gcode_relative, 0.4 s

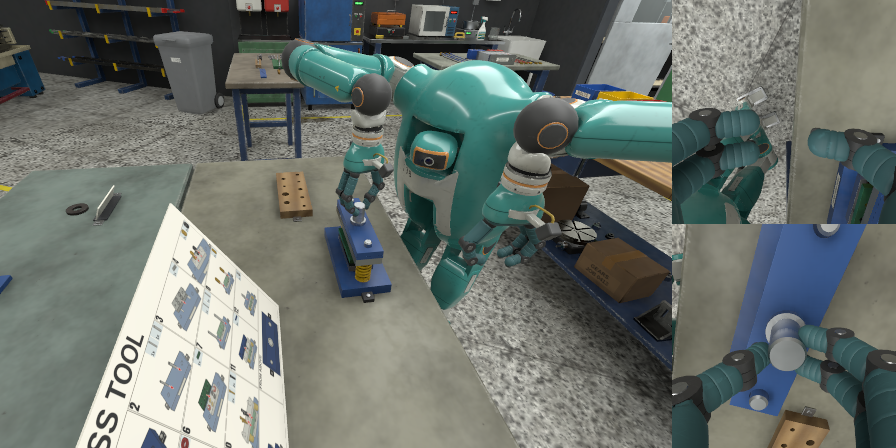R 396 41 157, 2 -1 -100, 100 -7 2, 15, tips 0 -16 144, 12 18 146, -12 14 145. L 348 330 176, 0 0 -100, 89 -45 0, 30, tips 0 24 130, 12 -23 131, -12 -23 131. Base. Camera 834 517 553, -51 -65 -57, -80 60 3

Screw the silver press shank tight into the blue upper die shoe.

T1 G91 G1 X1.5 Y1.9 Z0.6 A0.7 B0.0 C-45.4 S0.3
